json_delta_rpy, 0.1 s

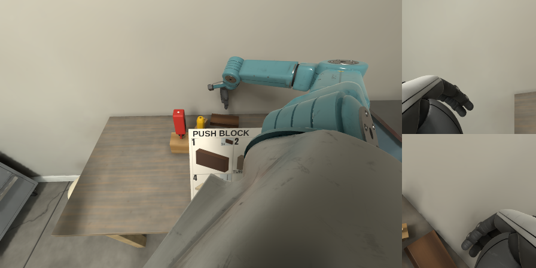R 340 -625 148, -15 2 -99, 61 -79 -11, 36, tips 15 22 125, 22 72 126, 4 72 126. L 537 129 301, 18 -48 -86, -90 28 -34, 61, tips 15 -9 124, 21 -85 126, 4 -85 125. Base. Head -55 49. Camera 90 -64 629, 37 -54 -76, -82 -57 0

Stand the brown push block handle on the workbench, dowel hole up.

{"right": {"position": {"x": -1.0, "y": -4.3, "z": -14.2}, "rotation": {"roll": 0.4, "pitch": -3.6, "yaw": -3.6}, "grip": 0.70, "thumb": {"thumb_x": 0.0, "thumb_y": -5.8, "thumb_z": 0.1}, "index": {"index_x": 0.0, "index_y": 5.4, "index_z": 0.1}, "middle": {"middle_x": 0.0, "middle_y": 5.3, "middle_z": 0.1}}}
